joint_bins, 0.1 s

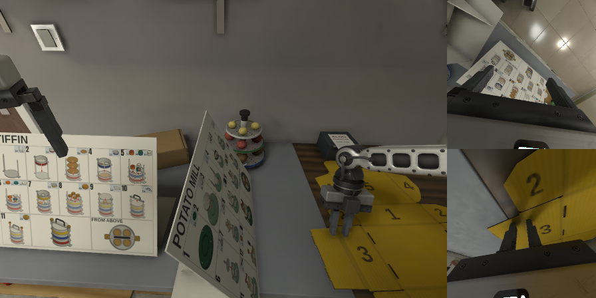R joints 62 84 -94 92 -80 77 37, 267 -456 18, -33 19 -92, -55 -83 2, 21. L joints 122 34 -100 94 -63 97 -121, 431 138 353, 0 0 -100, 0 100 0, 110. Torso joints 451. Base. Head -25 36. Camera 117 -36 521, 73 -34 -59, -42 -91 0

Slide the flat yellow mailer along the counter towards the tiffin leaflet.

128 126 129 129 127 128 132 56 128 128 128 128 128 128 128 255 128 128 128 128 128 128
